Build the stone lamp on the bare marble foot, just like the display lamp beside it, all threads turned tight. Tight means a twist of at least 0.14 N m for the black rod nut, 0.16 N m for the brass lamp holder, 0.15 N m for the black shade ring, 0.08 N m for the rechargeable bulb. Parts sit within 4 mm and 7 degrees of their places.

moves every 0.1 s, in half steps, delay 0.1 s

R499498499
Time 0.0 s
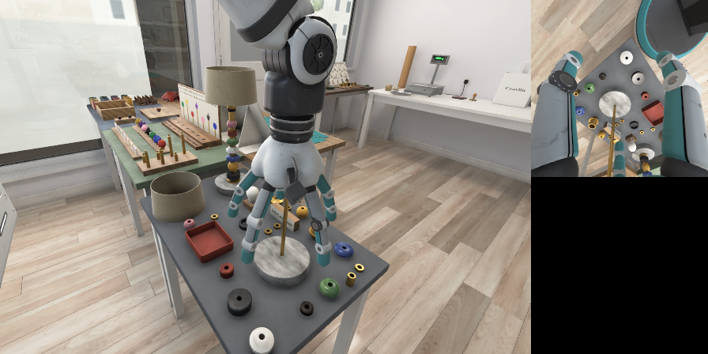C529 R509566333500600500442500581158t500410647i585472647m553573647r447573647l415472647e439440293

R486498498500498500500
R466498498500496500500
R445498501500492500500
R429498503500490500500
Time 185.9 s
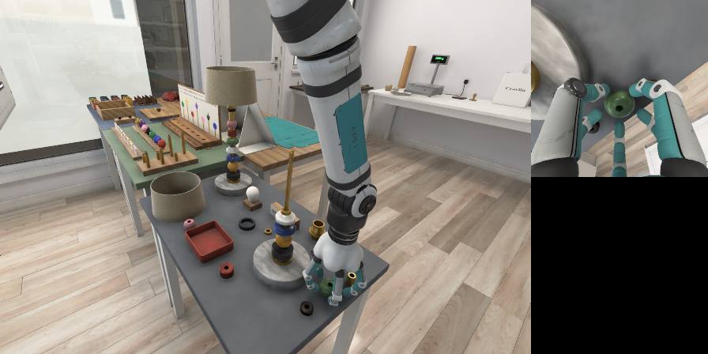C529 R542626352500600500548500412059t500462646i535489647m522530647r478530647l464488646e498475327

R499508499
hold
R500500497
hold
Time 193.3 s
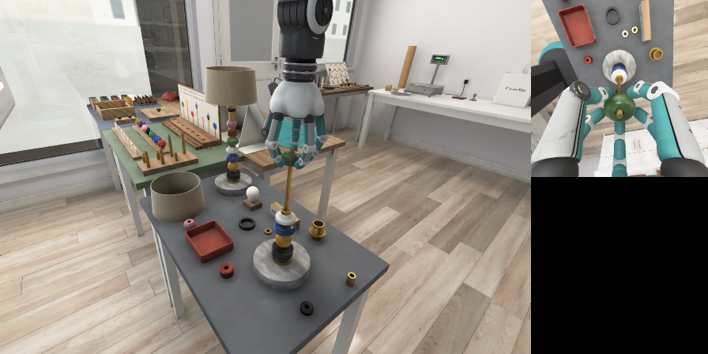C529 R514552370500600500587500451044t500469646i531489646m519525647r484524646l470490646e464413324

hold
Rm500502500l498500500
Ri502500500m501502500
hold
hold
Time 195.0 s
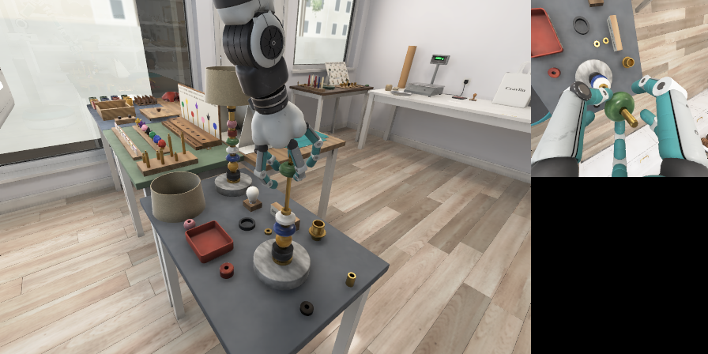C529 R514559369531591529585487449052t500470646i541486647m526534647r484523647l453484646e461410321

R497528494514500485500
R498544496510500490500
R498562496505500494500
R498570496
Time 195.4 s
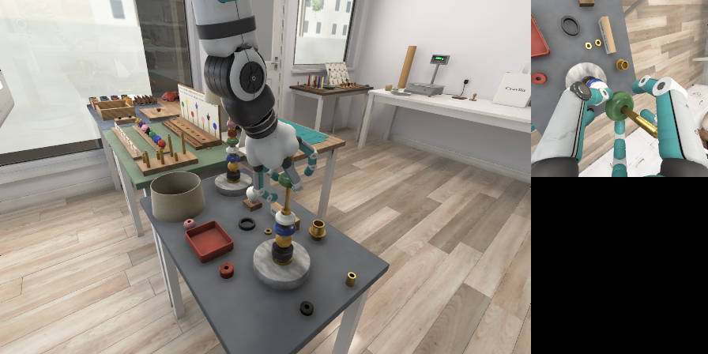C529 R513568369540584536583483447051t500470646i541486647m526534647r484523646l453484646e468418327

R500560497
R500542497
R498530496
R500520497
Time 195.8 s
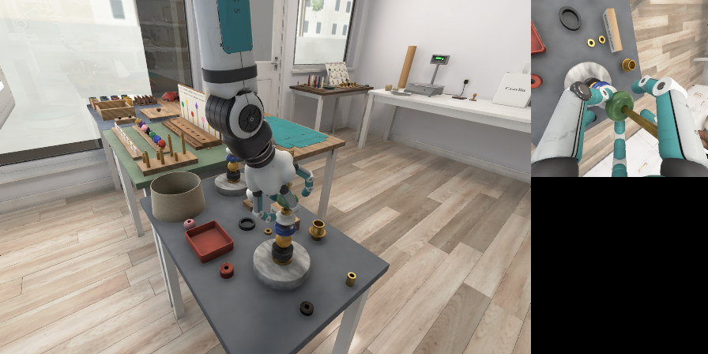C529 R513579369540584536583483447051t500470646i541486647m526534647r484523646l453484646e473425331

R500510497
R500502497
hold
hold
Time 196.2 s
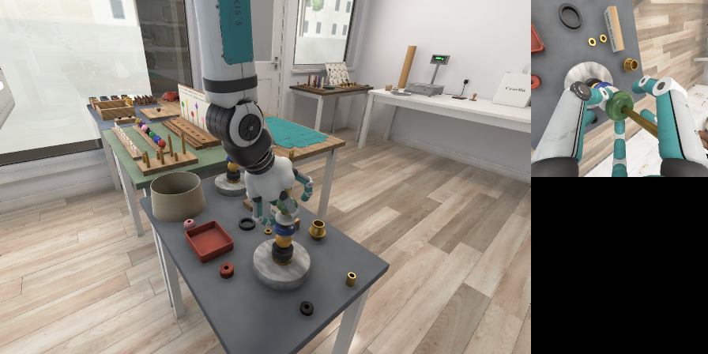C529 R513581369540584536583483447051t500470646i541486647m526534647r484523646l453484646e474428333

Rt500504499r502496499
Rt500501500r501499500
Rt500499500r500501500
Ri501500500m501501500l499500500
R497498497t500499499i502499500r499501499l498499500
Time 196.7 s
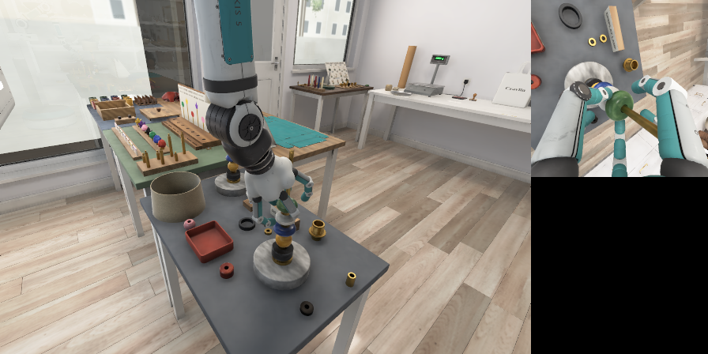C529 R513581369540584536583483447053t500468646i541486647m526535647r483524647l452484646e474428333

Rm501502500
R500498497t500499500m501501500r499501500
Ri499500500m499500500l500501500
R500498497t500496501i499501500m499499500r497503500l501501500
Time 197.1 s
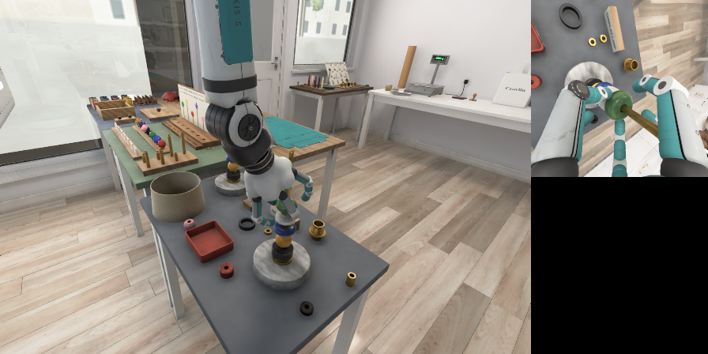C529 R513581369540584536583483447055t500468646i542486647m527536647r483525646l451483646e474428333

Rt500494500i498501500m498498499r495506500l502501500
R497498497t500495500i498501500m498497499r495506500
Rt500497500i497501500m497497499l503501500
R496496493i497501500m498497500
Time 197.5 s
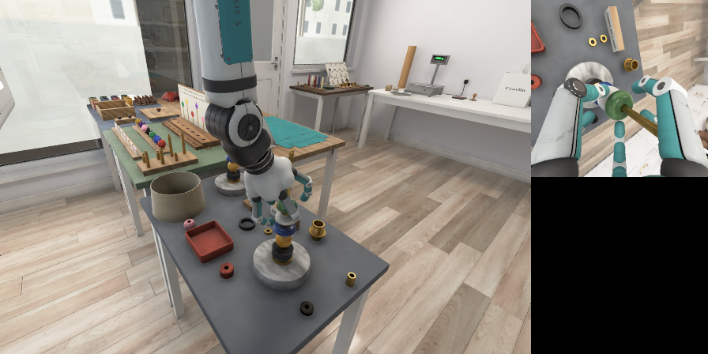C529 R513581369540584536583483447062t500462646i540487647m525534646r478530646l452484646e474428333

R485482484i497501500l503501500
R474466473l503501500
R462450462l503501500
R455444455l503501500
